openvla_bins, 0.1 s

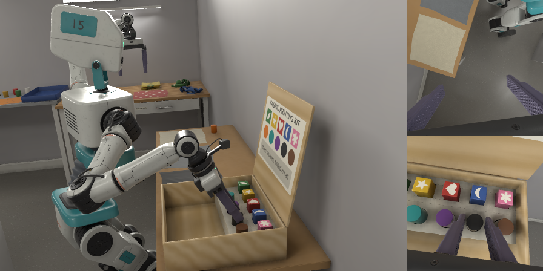R 94 222 1004, 54 78 33, 13 31 -94, 40. L -365 -330 1812, 5 95 32, -82 22 -52, 128. Base. Camera 642, -5 -94 -33

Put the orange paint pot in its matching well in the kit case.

128 121 126 128 128 128 80 128 128 128 128 128 128 255 128 128 128
